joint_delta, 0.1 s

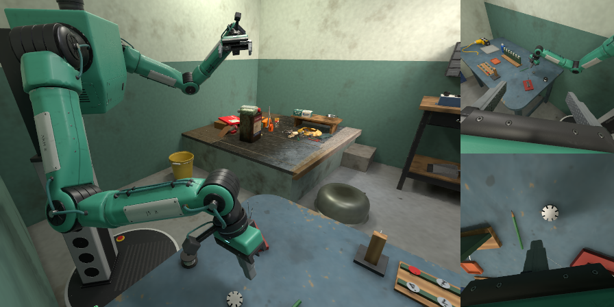R joints 6 27 24 92 21 -90 -54, 515 -610 89, 28 -15 -95, -50 82 -28, 0. L joints 62 20 -29 89 -73 89 -47, 607 30 530, -20 -89 -41, -97 25 -7, 110. Torso joints 779. Camera 416 -930 527, 16 90 -41, 98 -18 0

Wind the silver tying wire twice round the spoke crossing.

R452444552589459436626501 L500500500499500500500500
